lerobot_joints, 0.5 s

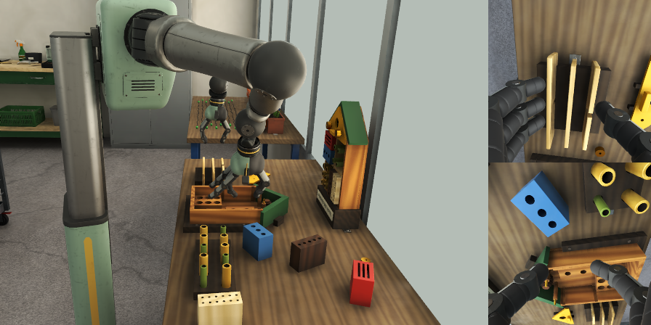R joints 85 69 -117 141 -50 -23 -11, 313 -197 182, 10 29 -95, -94 33 1, 44, tips 0 -32 145, 23 95 135, 0 30 147, -23 95 135. L joints 97 70 -124 108 -67 -4 -69, 405 422 158, -7 2 -100, 96 -27 -7, 53, tips 0 37 145, 23 -34 147, 0 -34 147, -23 -34 147. Torso joints 902. Base. Camera -92 -1209 659, 34 88 -33, 94 -35 4
{"right_j1.pos": 85.3, "right_j2.pos": 69.4, "right_j3.pos": -117.2, "right_j4.pos": 141.1, "right_j5.pos": -50.5, "right_j6.pos": -22.8, "right_j7.pos": -11.1, "right_grip.pos": 35, "right_thumb_x.pos": 0.0, "right_thumb_y.pos": -31.6, "right_thumb_z.pos": 144.5, "right_index_x.pos": 23.0, "right_index_y.pos": 95.5, "right_index_z.pos": 135.2, "right_middle_x.pos": 0.0, "right_middle_y.pos": 29.9, "right_middle_z.pos": 146.7, "right_ring_x.pos": -23.0, "right_ring_y.pos": 95.5, "right_ring_z.pos": 135.2, "left_j1.pos": 97.5, "left_j2.pos": 69.9, "left_j3.pos": -124.3, "left_j4.pos": 108.2, "left_j5.pos": -67.0, "left_j6.pos": -4.3, "left_j7.pos": -69.2, "left_grip.pos": 42, "left_thumb_x.pos": 0.0, "left_thumb_y.pos": 36.6, "left_thumb_z.pos": 144.9, "left_index_x.pos": 23.0, "left_index_y.pos": -33.9, "left_index_z.pos": 146.9, "left_middle_x.pos": 0.0, "left_middle_y.pos": -33.9, "left_middle_z.pos": 146.9, "left_ring_x.pos": -23.0, "left_ring_y.pos": -33.9, "left_ring_z.pos": 146.9, "t1.pos": 901.9, "forward.pos": 0.0, "left.pos": 0.0, "turn_left.pos": 0.0}

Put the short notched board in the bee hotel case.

{"right_j1.pos": 85.3, "right_j2.pos": 69.4, "right_j3.pos": -117.2, "right_j4.pos": 140.9, "right_j5.pos": -50.4, "right_j6.pos": -22.7, "right_j7.pos": -11.2, "right_grip.pos": 35, "right_thumb_x.pos": 0.0, "right_thumb_y.pos": -31.7, "right_thumb_z.pos": 144.5, "right_index_x.pos": 23.0, "right_index_y.pos": 99.5, "right_index_z.pos": 131.6, "right_middle_x.pos": 0.0, "right_middle_y.pos": 29.8, "right_middle_z.pos": 146.6, "right_ring_x.pos": -23.0, "right_ring_y.pos": 99.5, "right_ring_z.pos": 131.6, "left_j1.pos": 94.4, "left_j2.pos": 62.8, "left_j3.pos": -122.4, "left_j4.pos": 108.1, "left_j5.pos": -65.9, "left_j6.pos": -4.6, "left_j7.pos": -62.2, "left_grip.pos": 17, "left_thumb_x.pos": 0.0, "left_thumb_y.pos": 20.7, "left_thumb_z.pos": 144.0, "left_index_x.pos": 23.0, "left_index_y.pos": -19.5, "left_index_z.pos": 146.0, "left_middle_x.pos": 0.0, "left_middle_y.pos": -19.5, "left_middle_z.pos": 146.0, "left_ring_x.pos": -23.0, "left_ring_y.pos": -19.5, "left_ring_z.pos": 146.0, "t1.pos": 901.9, "forward.pos": 0.0, "left.pos": 0.0, "turn_left.pos": 0.0}
